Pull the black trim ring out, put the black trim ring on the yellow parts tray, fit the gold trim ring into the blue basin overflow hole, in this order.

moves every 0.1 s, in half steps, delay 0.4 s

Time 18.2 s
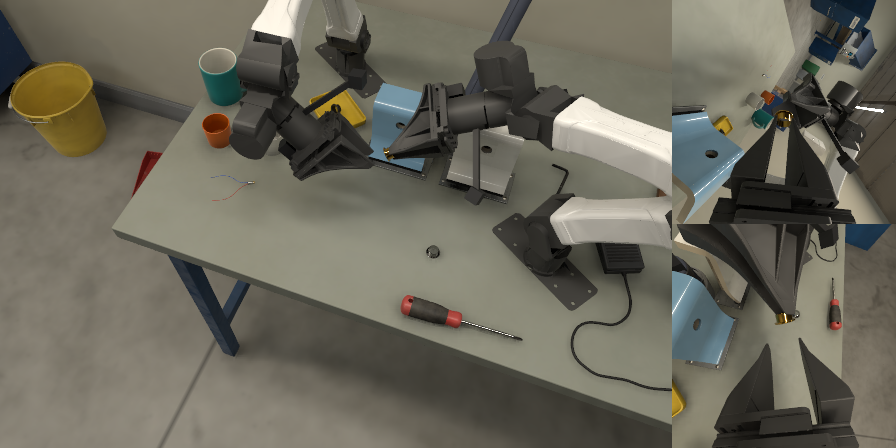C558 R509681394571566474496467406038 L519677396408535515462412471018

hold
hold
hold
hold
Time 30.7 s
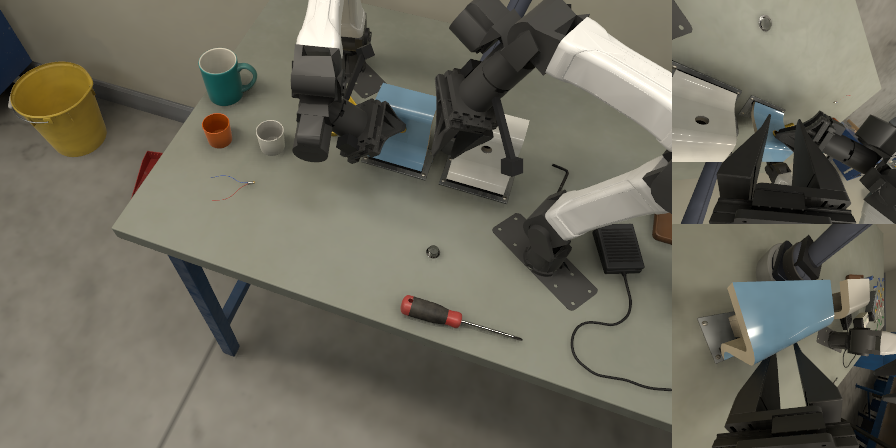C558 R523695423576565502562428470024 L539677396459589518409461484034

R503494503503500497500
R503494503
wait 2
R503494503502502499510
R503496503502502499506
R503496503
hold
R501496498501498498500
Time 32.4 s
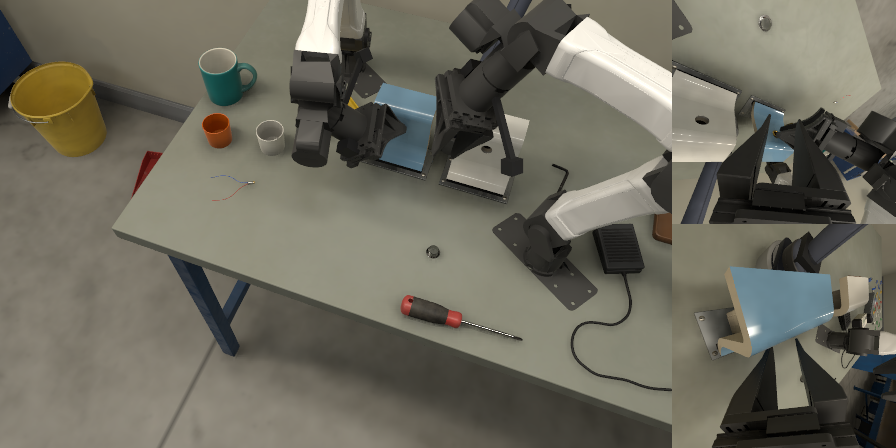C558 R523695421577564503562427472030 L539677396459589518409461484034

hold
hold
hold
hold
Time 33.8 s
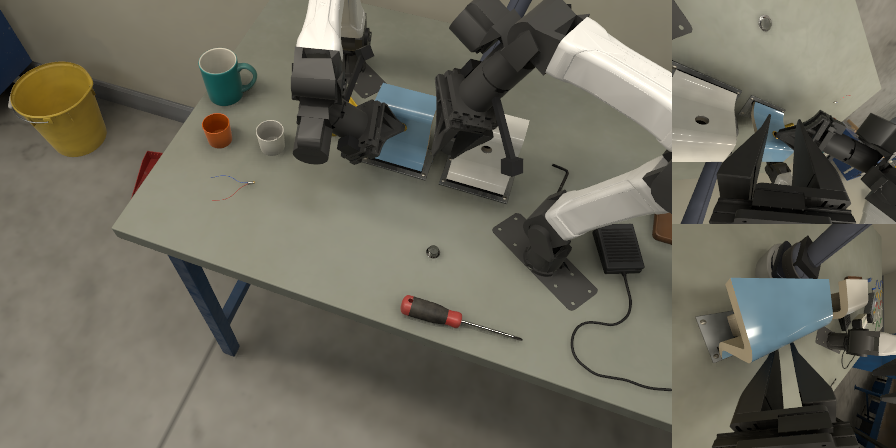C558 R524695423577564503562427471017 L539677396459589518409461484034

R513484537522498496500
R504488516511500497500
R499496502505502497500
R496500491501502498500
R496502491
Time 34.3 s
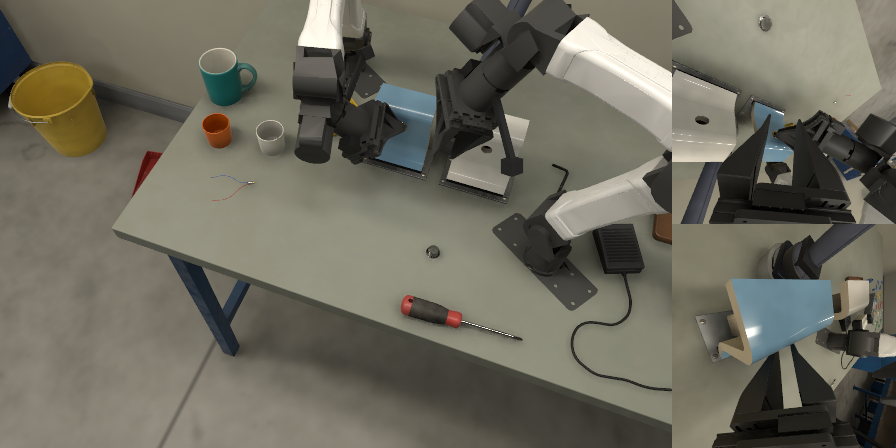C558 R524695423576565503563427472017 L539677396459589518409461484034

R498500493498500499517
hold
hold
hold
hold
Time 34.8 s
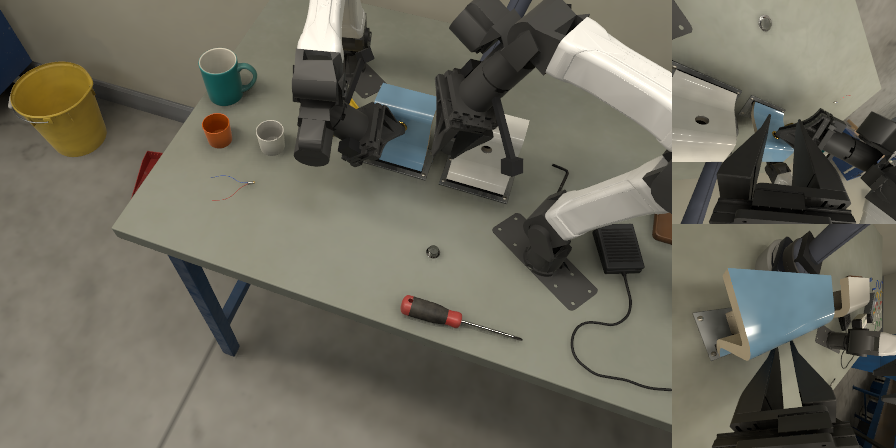C558 R523695421577564502562427473018 L539677396459589518409461484034

hold
R500496506
R503494511
R506494516502498499500
R506494514505498497500
R507494512505498497500
R506494514
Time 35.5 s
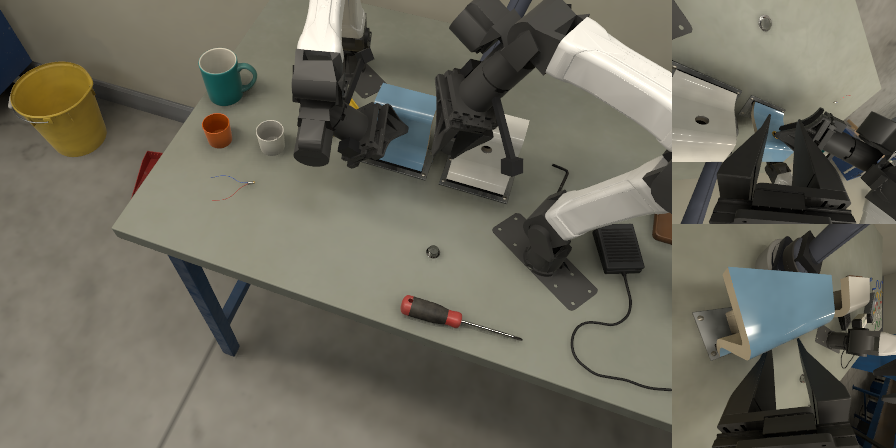C558 R524695422577564502562427473034 L539677396459589518409461484034

R506494514507500498487
hold
R509494513
R509494513505498497495
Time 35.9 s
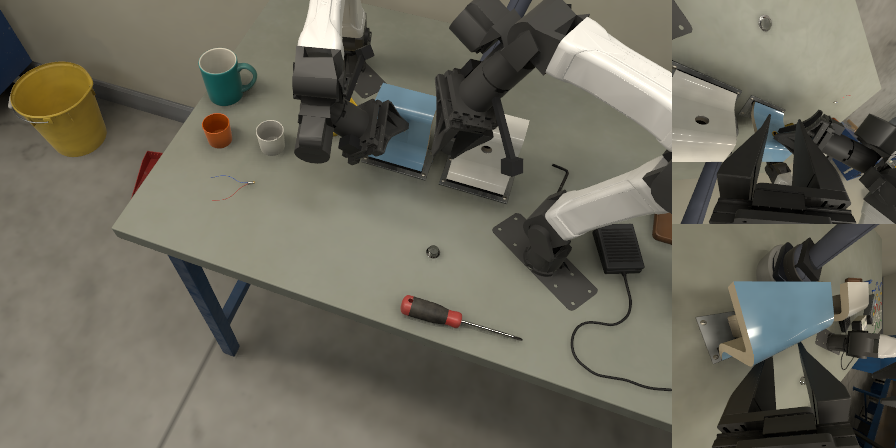C558 R524695423577564503562427473034 L539677396459589518409461484034

hold
hold
R502498499499500498500
R496502484492502498500
R495502482
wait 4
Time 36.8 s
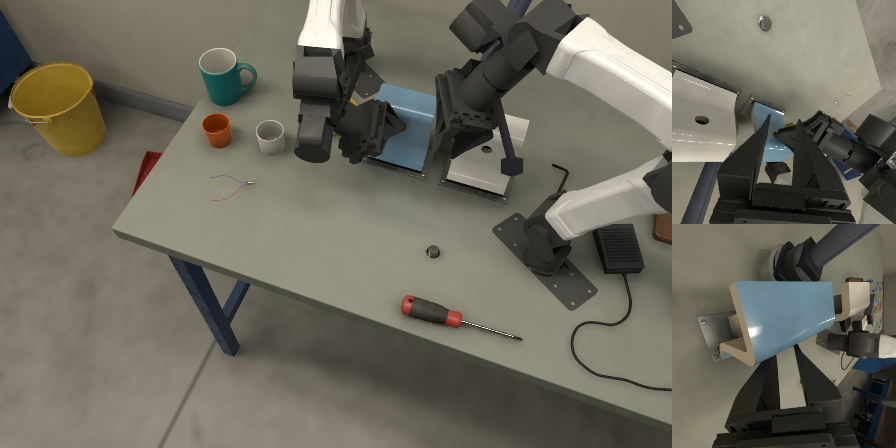C558 R523695423576564502563427473024 L539677396459589518409461484034

R506494508502498499500
R514490525511498497500
R508490517507500498500
R503492505501500498510
R501492502499500498508
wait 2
R503496503
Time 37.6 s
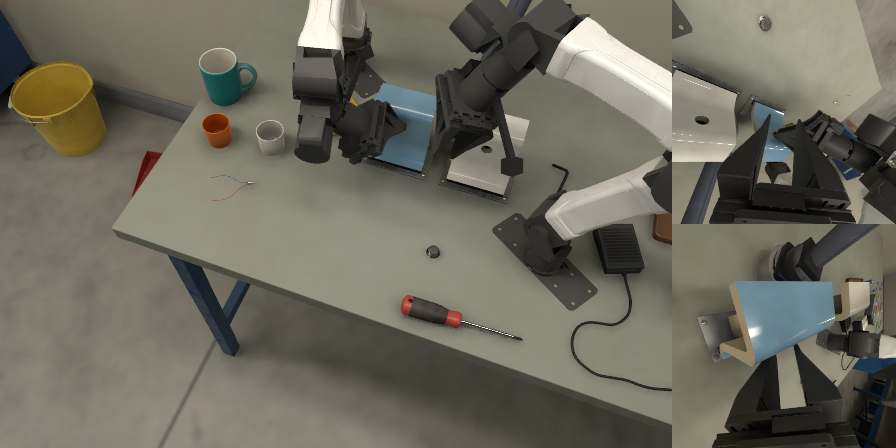C558 R524695423576565503563427473024 L539677396459589518409461484034

R499500498502502501500
R493502488
R489498478501502502500
R484492467501504502528
R478484452497508503500
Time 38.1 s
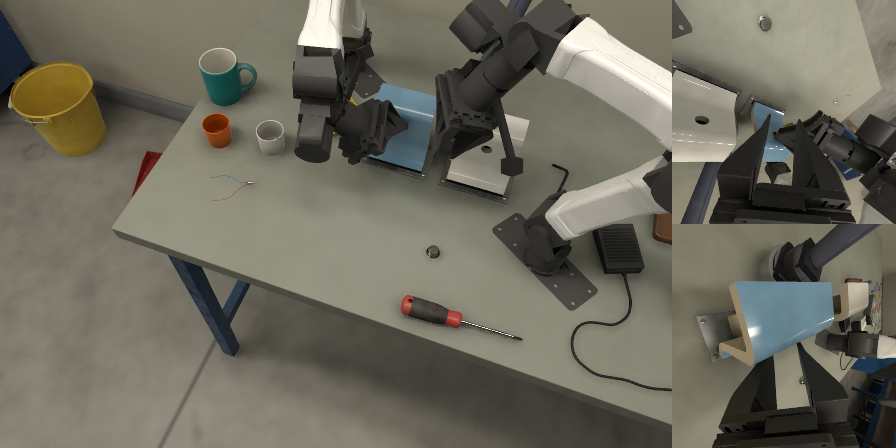C558 R523695423576564502562427473032 L539677396459589518409461484034

R473478439493510504500
R470476436492510506500
R470476442493510504500
R477482456495508503500
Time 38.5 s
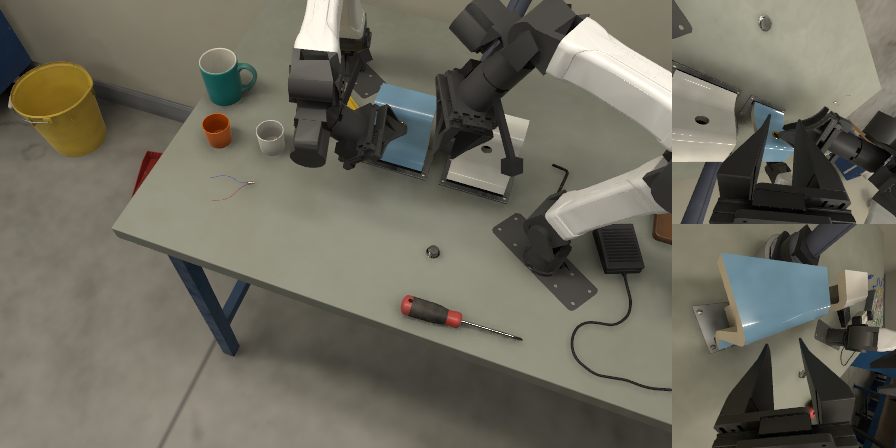C558 R521694418576565501563428472050 L539677396459589518409461484034

R485488471495506503500
R494494486
hold
hold
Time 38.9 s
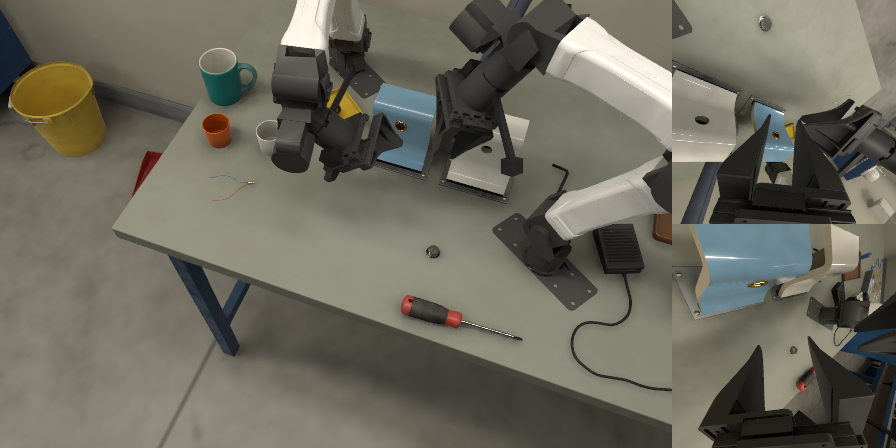C558 R516689406574567492563428472060 L539677396459589518409461484034

hold
hold
hold
hold
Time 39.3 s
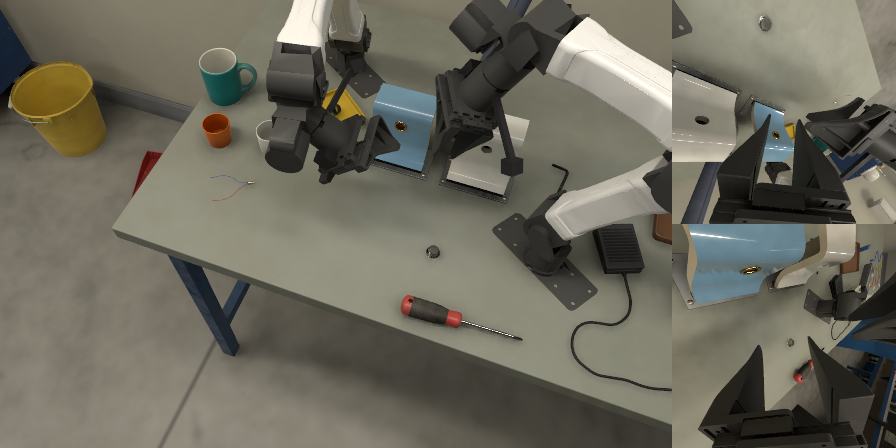C558 R515687404573567489563427472060 L539677396459589518409461484034

hold
hold
hold
hold
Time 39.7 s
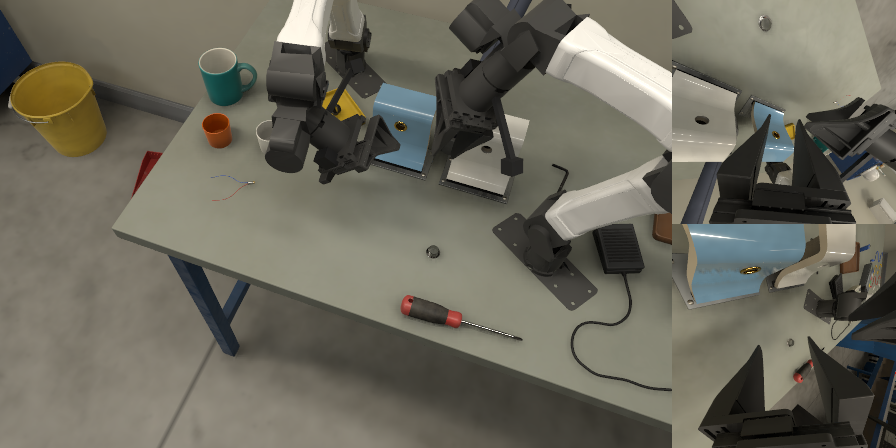C558 R515687404573567489563427472060 L539677396459589518409461484034

hold
hold
hold
hold
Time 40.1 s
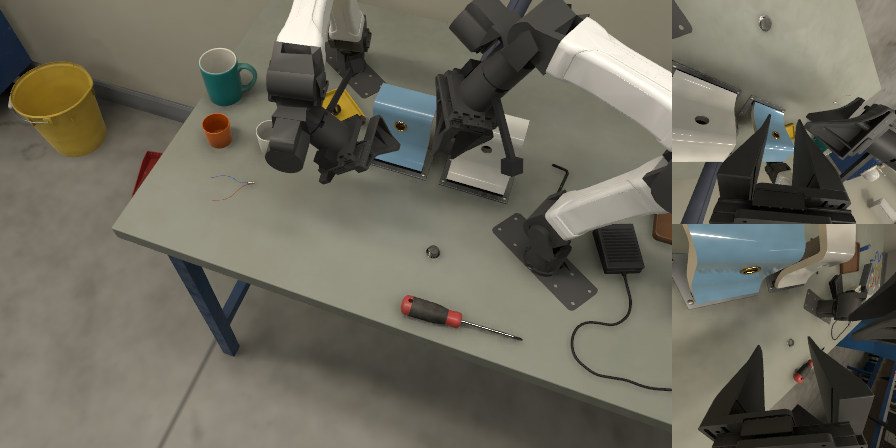C558 R515687404573567489563427472060 L539677396459589518409461484034

done
